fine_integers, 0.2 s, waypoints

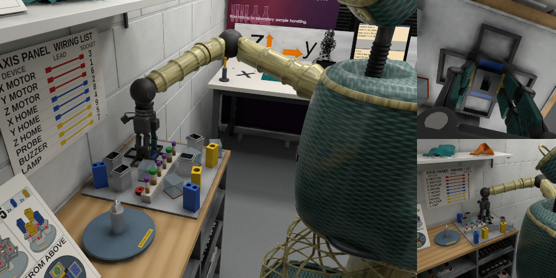R 732 -52 36, 0 0 -100, -2 -100 0, 52. Camera 276 907 653, 20 -86 -48, -97 -24 3
73176,-5236,3568,31398,-310,-52,5151

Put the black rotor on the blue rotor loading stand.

73223,-5275,3640,31391,-308,-26,3147
